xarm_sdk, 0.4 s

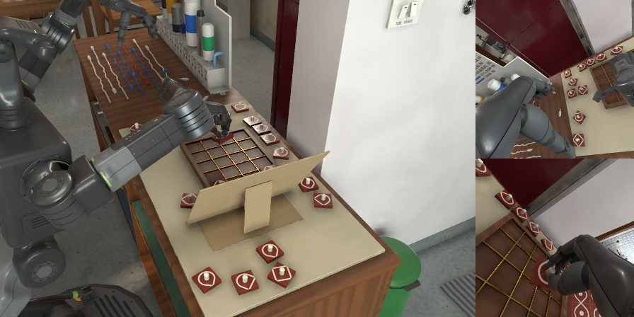R 608 -35 135, 15 -31 -94, 96 -18 22, 3, tips 15 38 124, 24 59 126, 6 54 124, -10 43 56, -22 41 51. L 469 188 413, 0 0 -100, -100 0 0, 96, tips 15 12 123, 21 -106 124, 4 -106 125, -13 -107 122, -28 -104 102. Base. Camera -90 -966 926, 51 61 -61, 77 -63 1
right.set_servo_cartesian([608.4, -34.5, 135.1, 167.1, 15.4, 75.6])
right.set_gripper_position(26)
right.move_thumb(14.6, 38.2, 123.8)
right.move_index(23.6, 58.7, 126.0)
right.move_middle(5.8, 53.5, 123.7)
right.move_ring(-9.8, 42.9, 56.0)
right.move_little(-21.7, 41.4, 50.6)
left.set_servo_cartesian([468.6, 187.6, 413.3, 179.9, -0.1, -90.0])
left.set_gripper_position(850)
left.move_thumb(15.0, 12.0, 123.1)
left.move_index(21.1, -105.7, 124.2)
left.move_middle(4.0, -106.2, 125.3)
left.move_ring(-12.5, -106.9, 121.5)
left.move_little(-28.1, -104.4, 102.2)
base.move(0.0, 0.0, 0.0)

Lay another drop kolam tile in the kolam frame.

right.set_servo_cartesian([623.1, 38.8, 100.7, 171.4, 7.9, 67.2])
right.set_gripper_position(0)
right.move_thumb(18.2, 52.9, 118.1)
right.move_index(20.5, 43.5, 120.0)
right.move_middle(5.9, 53.2, 123.9)
right.move_ring(-10.0, 42.8, 55.8)
right.move_little(-21.0, 40.5, 51.3)
left.set_servo_cartesian([468.4, 187.8, 413.0, 179.8, -0.1, -90.0])
base.move(0.1, 0.0, 0.0)
